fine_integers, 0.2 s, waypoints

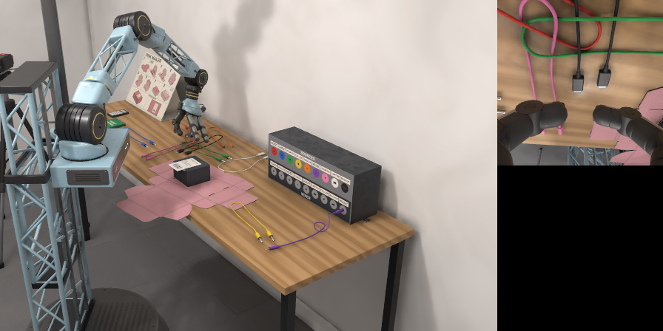R 339 633 74, -23 -30 -93, 71 -70 5, 26, tips 0 -26 158, 30 123 159, 0 24 160, -30 125 157. Base. Camera 612 -1929 1112, 1 91 -42, 100 -1 0
33893,63337,7403,26853,11141,-4882,2619,0,-2581,15810,3034,12258,15895,0,2368,15983,-3035,12491,15685,0,0,0

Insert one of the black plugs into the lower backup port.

34787,62567,7267,26856,11145,-4887,2634,0,-2592,15804,3034,12544,15618,0,2378,15974,-3034,12436,15635,-3,0,3
